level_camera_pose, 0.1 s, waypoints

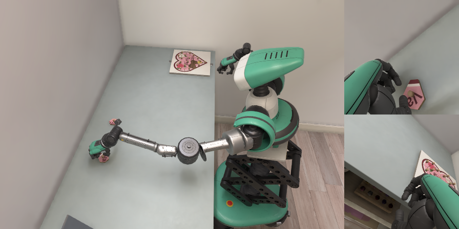R 354 1057 1449, 0 100 1, -99 0 13, 10, tips 18 29 107, 18 65 108, 6 43 74, -10 40 66, -21 39 59. L -349 1087 804, -1 100 1, 99 1 -14, 10, tips 17 -29 106, 17 -65 108, 6 -43 74, -10 -41 66, -22 -39 59. Base. Camera 1942, 0 70 71, 100 0 0
R588764612500600501401500513010t500500500i500500500m500500500r500500500l500500500 L413772451499600501599501486010t500500500i500500500m500500500r500500500l500500500 B500500500

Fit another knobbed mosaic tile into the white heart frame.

R589764612500600501401500513011 L413777452500600501599501486011r500500499 B500500501
